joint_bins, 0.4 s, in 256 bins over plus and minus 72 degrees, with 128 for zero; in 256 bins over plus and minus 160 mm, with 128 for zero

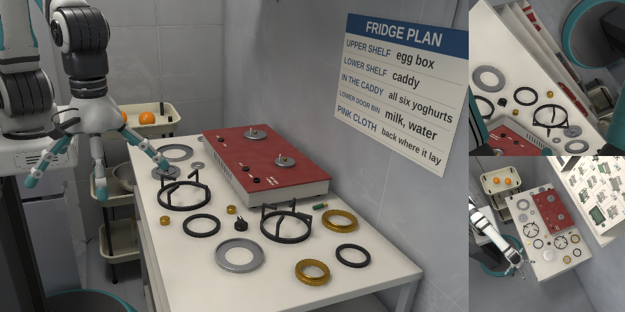R joints 68 5 112 0 63 -158, 227 -417 290, 0 0 -100, 0 100 0, 158, tips 0 -117 127, 112 -36 129, 69 95 129, -69 95 129, -112 -36 129. Torso joints 697. Base. Camera 242 -1101 626, 31 85 -42, 94 -33 2

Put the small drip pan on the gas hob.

120 135 127 128 122 146 255 128 137 135 119 131 134 123 121 133 133 121 133 137 131 134 128 128 128 128
